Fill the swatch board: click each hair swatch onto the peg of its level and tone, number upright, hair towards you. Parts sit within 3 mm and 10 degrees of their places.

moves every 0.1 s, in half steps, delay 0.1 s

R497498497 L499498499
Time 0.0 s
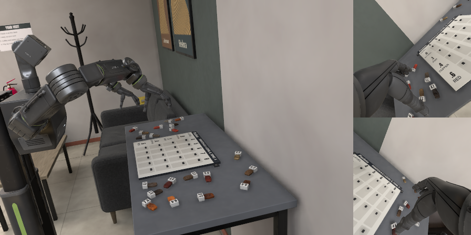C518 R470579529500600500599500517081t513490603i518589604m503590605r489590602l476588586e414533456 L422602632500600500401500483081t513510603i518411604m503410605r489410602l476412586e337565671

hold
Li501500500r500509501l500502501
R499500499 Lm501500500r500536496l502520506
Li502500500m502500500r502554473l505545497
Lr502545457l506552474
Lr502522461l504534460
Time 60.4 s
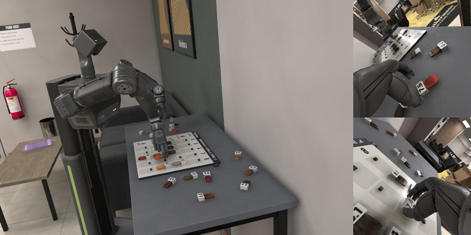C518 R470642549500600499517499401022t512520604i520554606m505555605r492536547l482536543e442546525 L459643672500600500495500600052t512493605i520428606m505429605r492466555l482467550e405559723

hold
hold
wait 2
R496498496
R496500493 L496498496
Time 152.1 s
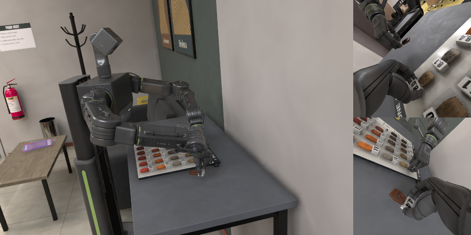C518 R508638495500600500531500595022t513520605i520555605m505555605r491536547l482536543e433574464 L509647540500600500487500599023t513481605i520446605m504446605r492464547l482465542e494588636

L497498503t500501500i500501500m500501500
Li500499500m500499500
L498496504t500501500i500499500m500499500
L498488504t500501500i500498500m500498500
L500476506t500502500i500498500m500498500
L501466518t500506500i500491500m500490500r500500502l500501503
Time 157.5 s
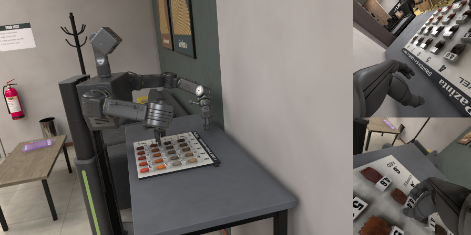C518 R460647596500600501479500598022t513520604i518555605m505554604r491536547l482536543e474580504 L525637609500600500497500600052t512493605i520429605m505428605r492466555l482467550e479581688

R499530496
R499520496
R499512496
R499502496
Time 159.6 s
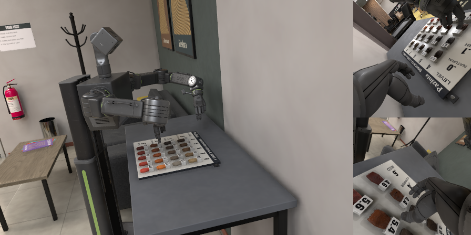C518 R461638590500600500479500598047t513509605i519569606m505569605r491535551l482533545e471574498 L516625628500600500497500600052t512493605i520429605m505428605r492466555l482467550e466576701

R521438383r500499503l500499502e412456391 L466454566
R521442378l500500501e401466398 L467456562
R518448383r500500502l500500501 L469458558
R515456400l501500501 L474464548
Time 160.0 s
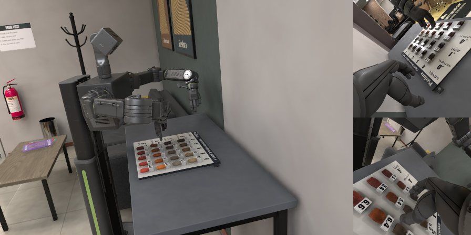C518 R465628571500600500479500598053t513506605i520571606m505572605r491533554l482532548e458566481 L511618639500600500497500600052t512493605i520429605m505428605r492466555l482467550e456574708

R514464417r500500501l501500501 L480472540
R511476441l500500501 L486480529
R507484461 L491488519
R504492478l500500501 L494492511
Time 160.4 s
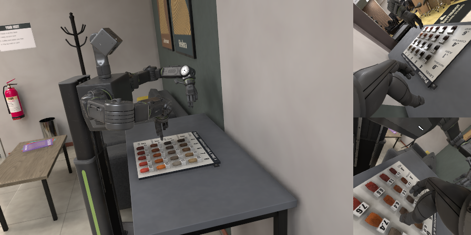C518 R467622558500600501479499598053t513506605i520572606m505572605r492533555l482532549e445565470 L507613646500600500497500600052t512493605i520429605m505428605r492466555l482467550e449572711

L496496504
hold
hold
hold
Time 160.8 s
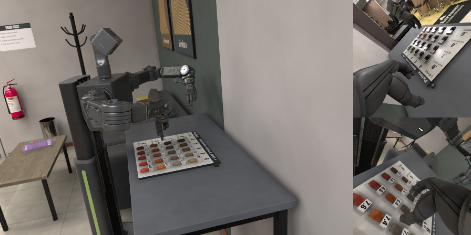C518 R468621556500600500479500598053t513506605i520572606m505572605r492533555l482532550e442565469 L507613646500600500497500600052t512493605i520429605m505428605r492466555l482467550e448572711

hold
hold
hold
hold
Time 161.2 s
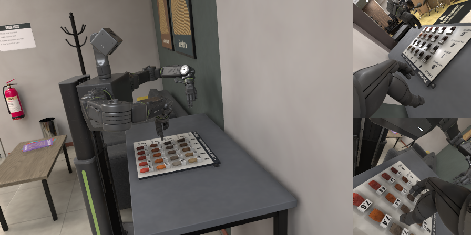C518 R468621556500600500479500598053t513506605i520572606m505572605r492533555l482532550e442565469 L507613646500600500497500600052t512493605i520429605m505428605r492466555l482467550e448572711

hold
hold
hold
hold
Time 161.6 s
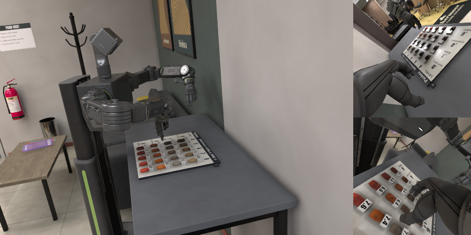C518 R468621556500600500479500598053t513506605i520572606m505572605r492533555l482532550e442565469 L507613646500600500497500600052t512493605i520429605m505428605r492466555l482467550e448572711

done
